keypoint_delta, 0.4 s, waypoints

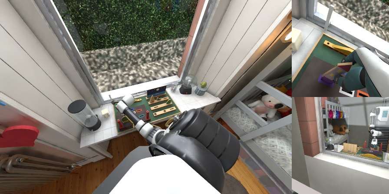R -187 725 476, -13 97 -19, -27 15 95, 1, tips 15 38 124, 24 53 126, 7 54 125, -10 43 56, -22 41 51. Base. Head -47 49. Camera 1548, 0 76 65, 100 0 0

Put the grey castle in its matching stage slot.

R490501475511508534513503526t503518493i497489496m499492496r500499500l500500500 B500500500 E500500
